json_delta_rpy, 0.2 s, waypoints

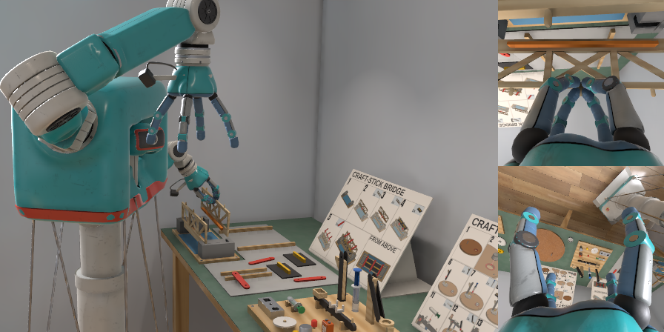R 309 -370 480, 0 0 -100, 0 100 0, 126, tips 0 -73 123, 72 0 123, 0 72 123, -72 0 123. L 173 580 148, 56 32 -76, -81 41 -42, 6, tips 0 11 122, 11 0 123, 0 -9 120, -9 0 120. Base. Camera 541 -1416 633, -12 98 -18, 99 13 2

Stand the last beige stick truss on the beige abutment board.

{"right": {"position": {"x": -0.1, "y": -0.8, "z": -0.4}}, "left": {"position": {"x": -0.7, "y": -10.2, "z": -10.0}, "rotation": {"roll": 0.3, "pitch": -1.5, "yaw": -1.0}, "grip": 0.00, "thumb": {"thumb_x": 0.0, "thumb_y": -13.1, "thumb_z": -9.0}, "index": {"index_x": -23.1, "index_y": 0.0, "index_z": -17.0}, "middle": {"middle_x": -1.0, "middle_y": 19.1, "middle_z": -12.1}, "ring": {"ring_x": 18.1, "ring_y": 0.0, "ring_z": -11.1}}}
